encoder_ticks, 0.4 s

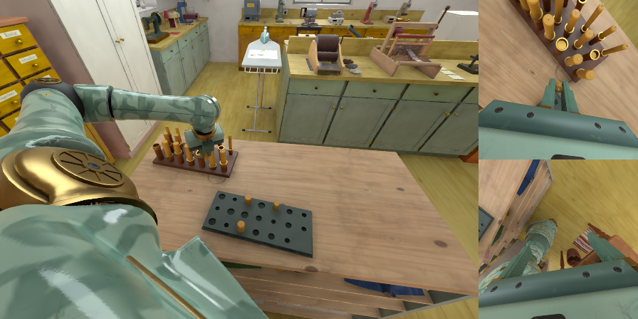R joints 142 74 -119 125 -111 121 -172, 329 -336 368, 0 1 -100, 0 -100 -1, 110. L joints 40 87 -53 119 92 -97 134, 354 490 168, 11 29 -95, 94 -35 0, 12. Torso joints 432. Base. Camera 95 58 613, 50 51 -70, 71 -70 0
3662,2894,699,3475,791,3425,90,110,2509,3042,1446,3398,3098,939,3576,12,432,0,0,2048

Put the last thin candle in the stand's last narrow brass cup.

3662,2893,699,3474,791,3425,90,110,2544,2993,1490,3146,3129,947,3379,0,432,0,0,2048
